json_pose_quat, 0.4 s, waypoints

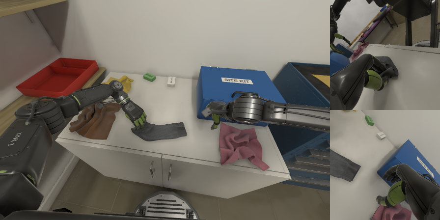R 438 -183 125, 1 0 -100, 99 11 1, 54, tips 15 12 124, 21 81 125, 4 82 125, -13 82 122, -28 84 110. L 465 169 18, -12 -16 -98, 61 77 -20, 3, tips 16 -42 122, 21 -61 125, 4 -61 124, -13 -57 122, -27 -58 109. Base. Head 3 49. Camera 100 3 574, 66 3 -75, 5 -100 0
{"right": {"position": [0.438, -0.183, 0.125], "rotation": [0.004, 0.667, 0.745, 0.003], "gripper": 0.054, "thumb": [0.015, 0.012, 0.124], "index": [0.021, 0.081, 0.125], "middle": [0.004, 0.082, 0.125], "ring": [-0.013, 0.082, 0.122], "little": [-0.028, 0.084, 0.110]}, "left": {"position": [0.465, 0.169, 0.018], "rotation": [0.033, -0.325, -0.940, 0.095], "gripper": 0.003, "thumb": [0.016, -0.042, 0.122], "index": [0.021, -0.061, 0.125], "middle": [0.004, -0.061, 0.124], "ring": [-0.013, -0.057, 0.122], "little": [-0.027, -0.058, 0.109]}, "base": [0.000, 0.000, 0.000], "head": [0.049, 0.850]}

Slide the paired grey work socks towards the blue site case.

{"right": {"position": [0.439, -0.183, 0.124], "gripper": 0.055, "thumb": [0.015, 0.013, 0.124], "middle": [0.004, 0.081, 0.125]}, "left": {"position": [0.463, 0.167, 0.030], "rotation": [0.022, -0.318, -0.946, 0.059], "gripper": 0.000, "thumb": [0.019, -0.067, 0.108], "index": [0.020, -0.042, 0.118], "middle": [0.005, -0.052, 0.121], "ring": [-0.013, -0.055, 0.122], "little": [-0.027, -0.057, 0.109]}, "head": [0.048, 0.850]}
